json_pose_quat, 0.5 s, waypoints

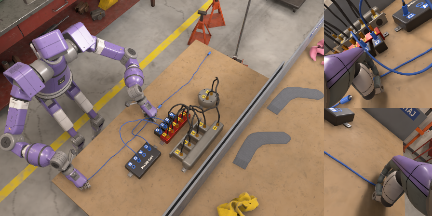R 549 -336 6, 0 0 -100, 100 0 0, 0, tips 18 38 104, 19 56 104, 6 43 72, -10 40 64. L 562 194 4, -1 0 -100, -100 -8 1, 0, tips 18 -37 103, 19 -56 104, 7 -43 72, -10 -40 64. Base. Camera 1274 -490 1639, -36 41 -84, 77 64 -3
{"right": {"position": [0.549, -0.336, 0.006], "rotation": [0.001, 0.709, 0.705, 0.000], "gripper": 0.000, "thumb": [0.018, 0.038, 0.104], "index": [0.019, 0.056, 0.104], "middle": [0.006, 0.043, 0.072], "ring": [-0.010, 0.040, 0.064]}, "left": {"position": [0.562, 0.194, 0.004], "rotation": [0.003, 0.735, -0.678, -0.001], "gripper": 0.000, "thumb": [0.018, -0.037, 0.103], "index": [0.019, -0.056, 0.104], "middle": [0.007, -0.043, 0.072], "ring": [-0.010, -0.040, 0.064]}, "base": [0.000, 0.000, 0.000]}

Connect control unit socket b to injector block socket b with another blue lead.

{"right": {"position": [0.548, -0.336, -0.004], "thumb": [0.018, 0.040, 0.107], "index": [0.019, 0.051, 0.108], "middle": [0.006, 0.043, 0.074], "ring": [-0.010, 0.040, 0.067]}, "left": {"position": [0.562, 0.194, -0.006], "rotation": [0.003, 0.735, -0.678, 0.000], "thumb": [0.018, -0.039, 0.106], "index": [0.020, -0.053, 0.107], "middle": [0.007, -0.043, 0.075], "ring": [-0.010, -0.040, 0.066]}}
